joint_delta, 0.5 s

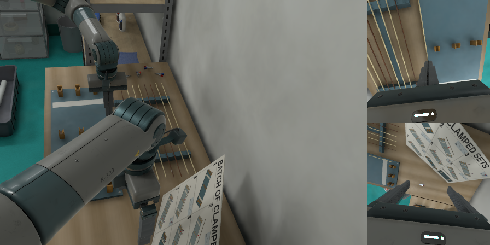R joints -6 97 -1 127 91 -80 37, 396 -494 303, 0 0 -100, 0 -100 0, 128. L joints 60 25 -91 108 -121 86 -13, 484 58 77, 1 -1 -100, -99 14 -1, 1. Torso joints 862. Base. Camera 271 -829 917, 38 62 -69, 90 -41 14

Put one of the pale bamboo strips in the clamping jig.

R499500500499500500499500 L477511484539475506533499 B500500500
